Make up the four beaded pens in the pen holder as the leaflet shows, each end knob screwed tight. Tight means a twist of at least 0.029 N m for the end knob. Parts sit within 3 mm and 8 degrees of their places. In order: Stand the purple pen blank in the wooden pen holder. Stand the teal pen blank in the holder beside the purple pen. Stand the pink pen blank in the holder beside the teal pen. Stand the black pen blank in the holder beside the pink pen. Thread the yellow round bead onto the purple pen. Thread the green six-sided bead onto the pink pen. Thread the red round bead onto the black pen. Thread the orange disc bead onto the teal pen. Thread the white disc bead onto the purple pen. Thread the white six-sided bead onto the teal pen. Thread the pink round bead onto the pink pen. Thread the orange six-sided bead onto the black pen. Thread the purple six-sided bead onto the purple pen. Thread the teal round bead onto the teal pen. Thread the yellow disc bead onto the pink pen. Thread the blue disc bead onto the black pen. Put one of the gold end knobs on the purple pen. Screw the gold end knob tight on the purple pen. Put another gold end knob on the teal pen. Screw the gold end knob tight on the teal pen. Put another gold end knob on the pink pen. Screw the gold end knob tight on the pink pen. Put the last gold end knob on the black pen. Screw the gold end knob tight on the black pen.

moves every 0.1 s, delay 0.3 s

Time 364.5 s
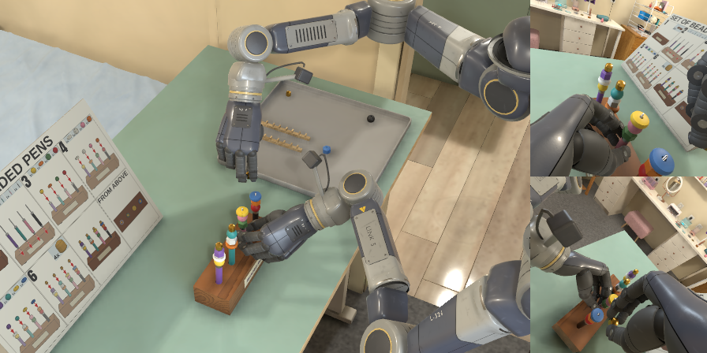C544 R491731487500600499488499401006t514534625i524554626m506555626r490541560l479540554e561686551 L490756475431557544554500584006t515463624i522442626m504441625r488447622l473446609e551745401

R499501490
R500501496500499500500
R501500499
hold
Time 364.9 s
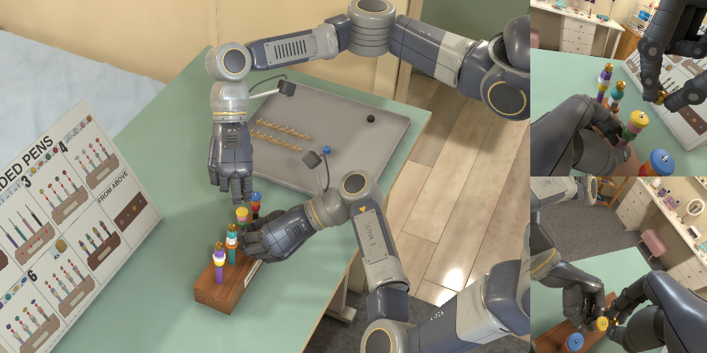C544 R488732476500600500506500400005t514534625i523554626m506555626r490541560l479540554e550686541 L490756475431557544554500584006t516463624i522442626m504441625r488447622l473446609e552744401

Li499509497m500505499
hold
R501504499502500500500
R502510499504500500500t501506498
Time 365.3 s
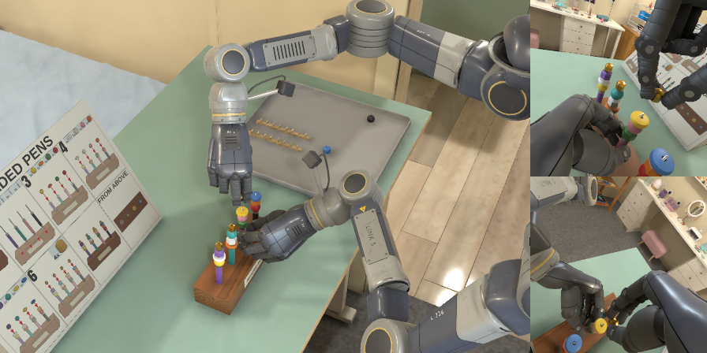C544 R488732476500600500506499400005t514534625i523554626m506555626r490541560l479540554e549686540 L490756475431557544554500584006t515463624i522442626m504441625r488447622l473446609e552744401

R502513498504500500500
R502513498503500500500
R502510498502500500500e497497497
R502508499e498499498
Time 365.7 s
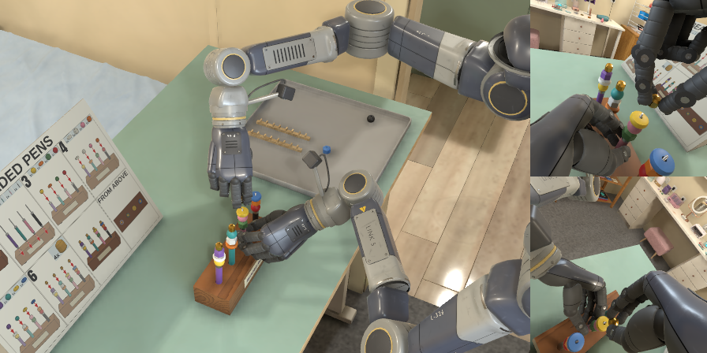C544 R489734476500600503506503400005t514534625i523554626m506555626r490541560l479540554e549686540 L490756475431557544554500584006t515463624i521442626m504441626r488447622l473446609e552744401

R502505499
hold
hold
hold
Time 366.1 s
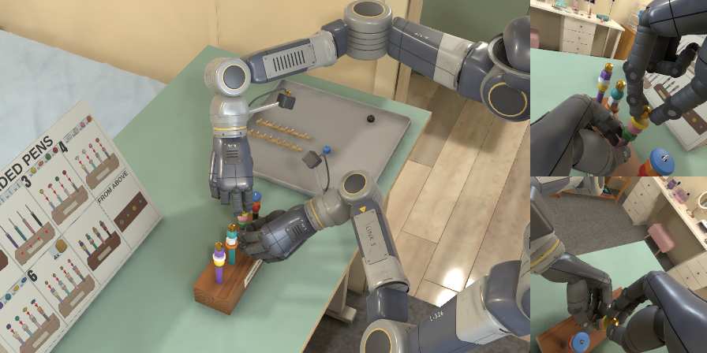C544 R489738476500600506506505400005t514534625i523554626m506555626r490541560l479540554e548687539 L490757475431557544554500584006t515463624i521442626m504441626r488447622l473446609e552744401

hold
hold
R501502500
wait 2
Rt501504499m500498499
Rt500501500i500499500m500499500
Rt500499500i500501500m500501500
Rt500498500i500502500m500502500
Rt500497500i500504500m500504500
Rt500496500i500505500m500505500
Rt500497500i500507500m500506500r500500502l500500502
